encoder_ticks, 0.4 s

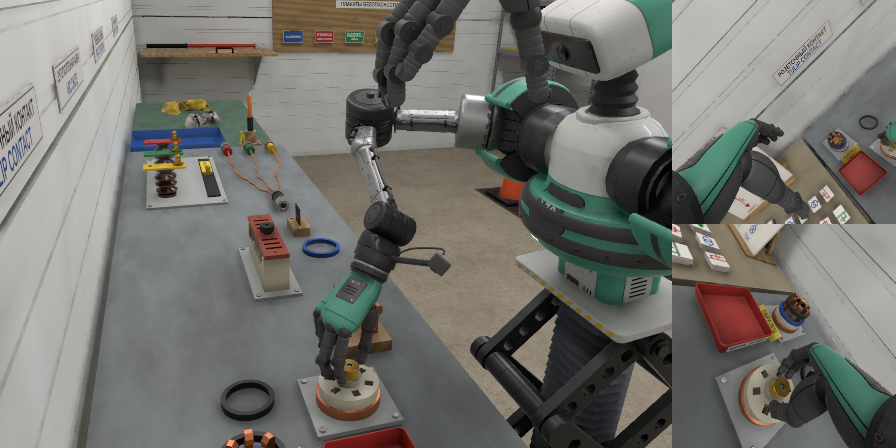R joints 99 27 -108 109 52 -53 65, 468 44 70, 0 -1 -100, 84 54 -1, 41, tips 15 19 124, 23 74 125, 6 74 125, -10 41 63, -22 40 57. L joints 114 49 -45 79 77 -115 16, 481 316 526, -1 -1 -100, -98 17 0, 96, tips 15 12 123, 21 -106 124, 4 -106 125, -13 -107 122, -28 -104 102. Torso joints 255. Base. Camera 700 700 591, -28 -88 -39, -96 29 2
3180,2361,823,3293,2645,1439,2790,41,15,19,124,23,74,125,6,74,125,-10,41,63,-22,40,57,3348,2606,1540,2948,2922,740,2225,96,15,12,123,21,-106,124,4,-106,125,-13,-107,122,-28,-104,102,255,0,0,2048

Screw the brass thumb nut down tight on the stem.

3187,2394,812,3198,3043,1641,2091,41,15,19,124,23,74,125,6,74,125,-10,41,65,-22,40,58,3347,2606,1540,2950,2922,741,2226,96,15,12,123,21,-106,124,4,-106,125,-13,-107,122,-28,-104,102,256,0,0,2048
